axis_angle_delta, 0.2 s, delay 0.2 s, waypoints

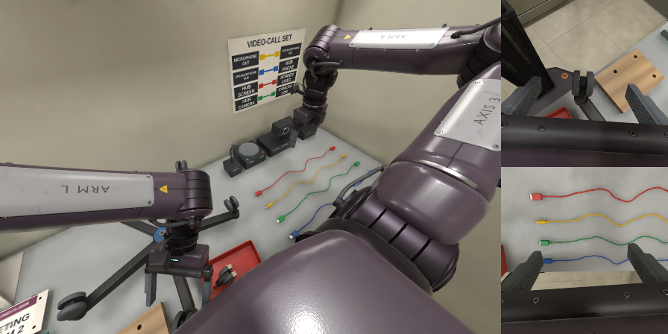R 374 -516 308, 0 0 -100, 0 -100 0, 110. L 236 50 226, -50 50 -70, 71 71 0, 110. Base. Camera 114 -52 687, 52 -43 -74, -63 -77 0

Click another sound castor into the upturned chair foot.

right position: 0.0 0.1 0.0; rotation: -0.69 -0.71 -0.14 0.1
left position: -0.1 0.0 3.1; rotation: -0.76 -0.62 -0.18 0.6
base: 0.0 0.0 0.0
